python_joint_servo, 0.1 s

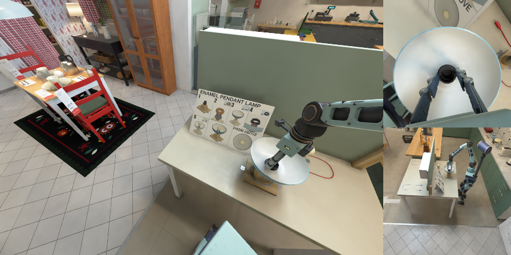R joints 18 23 46 115 -20 50 -43, 424 155 155, 1 2 -100, 99 -14 0, 50. Torso joints 394. Base. Head 48 47. Camera -27 194 669, 46 51 -73, 74 -67 0
arm.servo_j([0.314, 0.396, 0.807, 2.007, -0.354, 0.872, -0.742])
arm.gripper.move(0.050)
torso.move(0.394)
base.move(0.000, 0.000, 0.000)
head.move(0.837, 0.821)

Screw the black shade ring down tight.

arm.servo_j([0.217, 0.369, 0.690, 2.003, -0.290, 0.866, -0.335])
arm.gripper.move(0.039)
head.move(0.835, 0.821)
